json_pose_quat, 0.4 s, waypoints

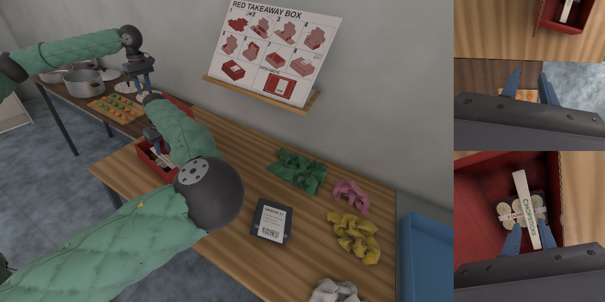R 737 19 885, 0 0 -100, -100 3 0, 31. L 832 255 1033, 0 -14 -99, -100 3 0, 33. Base. Camera 394 -571 1475, 60 45 -66, 66 -75 8
{"right": {"position": [0.737, 0.019, 0.885], "rotation": [0.000, -0.696, 0.718, 0.000], "gripper": 0.031}, "left": {"position": [0.832, 0.255, 1.033], "rotation": [0.052, 0.695, -0.716, 0.051], "gripper": 0.033}, "base": [0.000, 0.000, 0.000]}

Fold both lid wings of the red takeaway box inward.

{"right": {"position": [0.730, -0.058, 0.960], "rotation": [0.013, -0.696, 0.718, 0.017]}, "left": {"position": [0.830, 0.251, 1.033]}}
